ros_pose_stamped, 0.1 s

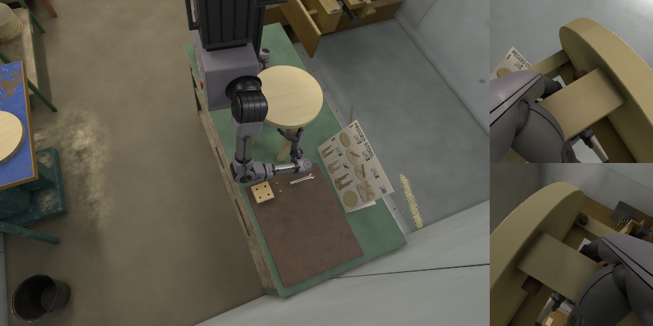R 292 -88 1209, -51 83 24, 86 50 9, 86, tips 15 -4 124, 25 97 126, 5 97 125, -15 97 122, -38 92 108. L 289 131 1208, -47 -85 22, -88 47 -8, 85, tips 15 4 125, 25 -97 125, 5 -96 125, -15 -97 122, -38 -95 107. Base. Camera -147 -738 2409, 14 38 -92, 97 -24 5
right_pose: {position: {x: 0.2922, y: -0.0882, z: 1.2088}, orientation: {x: -0.275, y: -0.553, z: -0.417, w: 0.667}}
right_gripper: {position: 0.0855}
right_thumb: {thumb_x: 0.0149, thumb_y: -0.0039, thumb_z: 0.1242}
right_index: {index_x: 0.0250, index_y: 0.0966, index_z: 0.1256}
right_middle: {middle_x: 0.0050, middle_y: 0.0966, middle_z: 0.1253}
right_ring: {ring_x: -0.0153, ring_y: 0.0970, ring_z: 0.1217}
right_little: {little_x: -0.0376, little_y: 0.0923, little_z: 0.1078}
left_pose: {position: {x: 0.2889, y: 0.1314, z: 1.2081}, orientation: {x: 0.292, y: -0.550, z: 0.426, w: 0.656}}
left_gripper: {position: 0.0854}
left_thumb: {thumb_x: 0.0150, thumb_y: 0.0038, thumb_z: 0.1246}
left_index: {index_x: 0.0251, index_y: -0.0969, index_z: 0.1252}
left_middle: {middle_x: 0.0050, middle_y: -0.0962, middle_z: 0.1251}
left_ring: {ring_x: -0.0153, ring_y: -0.0970, ring_z: 0.1221}
left_little: {little_x: -0.0382, little_y: -0.0950, little_z: 0.1065}
base: {forward: 0.0000, left: 0.0000, turn_left: 0.000}

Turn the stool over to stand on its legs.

right_pose: {position: {x: 0.3024, y: -0.1118, z: 1.2086}, orientation: {x: -0.276, y: -0.555, z: -0.419, w: 0.664}}
right_gripper: {position: 0.0850}
right_thumb: {thumb_x: 0.0150, thumb_y: -0.0039, thumb_z: 0.1242}
right_index: {index_x: 0.0249, index_y: 0.0966, index_z: 0.1256}
right_middle: {middle_x: 0.0050, middle_y: 0.0961, middle_z: 0.1252}
right_ring: {ring_x: -0.0154, ring_y: 0.0973, ring_z: 0.1217}
right_little: {little_x: -0.0378, little_y: 0.0958, little_z: 0.1061}
left_pose: {position: {x: 0.2972, y: 0.1502, z: 1.2084}, orientation: {x: 0.290, y: -0.552, z: 0.425, w: 0.656}}
left_gripper: {position: 0.0851}
left_thumb: {thumb_x: 0.0147, thumb_y: 0.0033, thumb_z: 0.1245}
left_index: {index_x: 0.0251, index_y: -0.0968, index_z: 0.1251}
left_middle: {middle_x: 0.0050, middle_y: -0.0967, middle_z: 0.1251}
left_ring: {ring_x: -0.0151, ring_y: -0.0964, ring_z: 0.1220}
left_little: {little_x: -0.0382, little_y: -0.0953, little_z: 0.1064}
base: {forward: -0.0001, left: 0.0000, turn_left: 0.000}
